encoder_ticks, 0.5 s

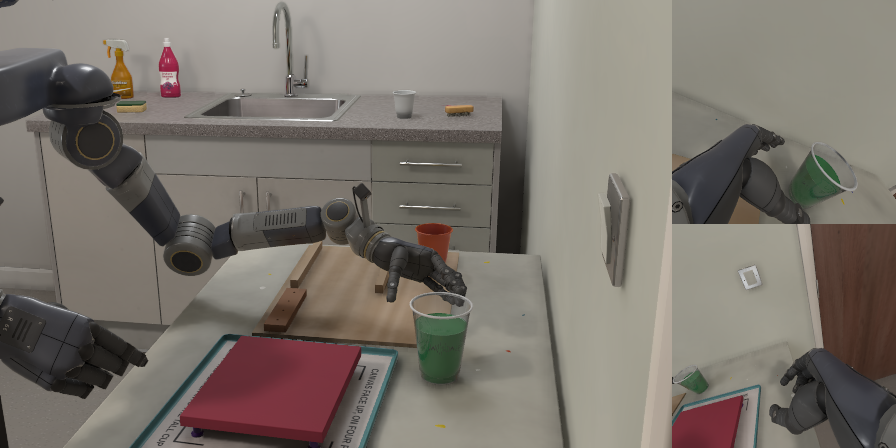R joints 100 65 -71 114 93 -59 44, 447 -303 243, 28 74 -62, 94 -35 0, 18, tips 15 24 124, 15 70 125, 7 44 74, -10 40 66, -22 39 59. L joints 50 39 -44 68 78 -43 20, 665 264 102, 39 -83 -41, -91 -42 -1, 96, tips 15 12 123, 21 -101 126, 4 -107 126, -12 -107 122, -28 -102 104. Torso joints 533. Base. Camera 903 -991 646, -28 91 -31, 96 29 -2
3181,2787,1246,3349,3102,1375,2553,18,15,24,124,15,70,125,7,44,74,-10,40,66,-22,39,59,2613,2497,1548,2826,2936,1555,2271,96,15,12,123,21,-101,126,4,-107,126,-12,-107,122,-28,-102,104,533,0,0,2048

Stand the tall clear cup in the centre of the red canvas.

3181,2787,1246,3348,3102,1375,2553,18,15,24,124,15,70,126,6,44,74,-10,40,65,-21,39,59,2585,2490,1547,2814,2927,1584,2273,96,15,9,124,21,-102,126,4,-103,126,-12,-104,122,-29,-102,104,533,0,0,2048
